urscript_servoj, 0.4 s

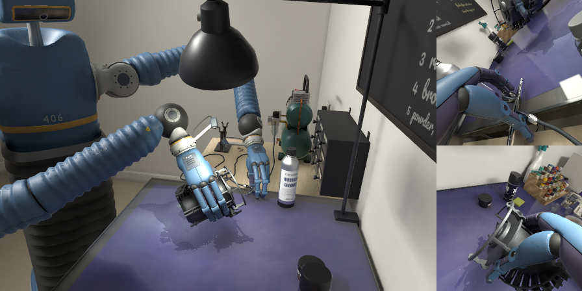R joints 77 2 -70 100 31 -99 106, 673 297 96, 6 40 -92, 95 -30 -6, 68, tips 14 -1 145, 22 86 142, 5 78 142, -11 87 138. L joints 20 105 -39 125 -133 7 -138, 565 517 5, 27 -12 -96, -88 38 -29, 81, tips 15 8 141, 24 -88 142, 6 -88 142, -9 -32 70. Torso joints 240. Camera 1214 -58 510, -78 51 -37, 54 84 1
servoj([1.3388, 0.0267, -1.2292, 1.7411, 0.5428, -1.7252, 1.8554]) # right
rq_move(105) # right
set_thumb([0.014, -0.001, 0.145]) # right
set_index([0.022, 0.086, 0.142]) # right
set_middle([0.005, 0.078, 0.142]) # right
set_ring([-0.011, 0.087, 0.138]) # right
servoj([0.3496, 1.8325, -0.6866, 2.1788, -2.3186, 0.1256, -2.4006]) # left
rq_move(77) # left
set_thumb([0.015, 0.008, 0.141]) # left
set_index([0.024, -0.088, 0.142]) # left
set_middle([0.006, -0.088, 0.142]) # left
set_ring([-0.009, -0.032, 0.070]) # left
set_torso([0.240])

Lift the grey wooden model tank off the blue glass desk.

rq_move(138) # right
set_thumb([0.014, 0.017, 0.147]) # right
set_index([0.022, 0.069, 0.140]) # right
set_middle([0.005, 0.072, 0.141]) # right
set_ring([-0.011, 0.081, 0.137]) # right
servoj([0.3514, 1.8362, -0.6914, 2.1785, -2.3187, 0.1212, -2.4003]) # left
rq_move(87) # left
set_thumb([0.015, 0.005, 0.141]) # left
set_middle([0.006, -0.089, 0.142]) # left
set_ring([-0.009, -0.031, 0.070]) # left
